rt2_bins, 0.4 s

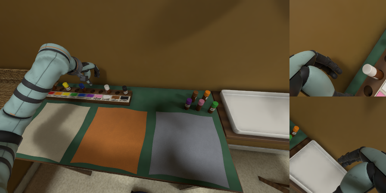R 423 -368 258, 0 0 -100, 100 0 0, 81, tips 13 -10 103, 18 89 104, 3 90 105. L 572 347 122, 8 12 -99, -99 10 -7, 40, tips 12 -13 105, 17 -66 106, 3 -66 105. Base. Head 12 34. Camera 215 17 468, 63 17 -76, 19 -98 -5

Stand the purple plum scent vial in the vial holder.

0 128 128 128 128 128 128 0 128 128 128 128 128 128 128 128 128 126 56 128 123 132 136 126 128 128 128 128 128 128 128 128 128 128 128 128 128 128
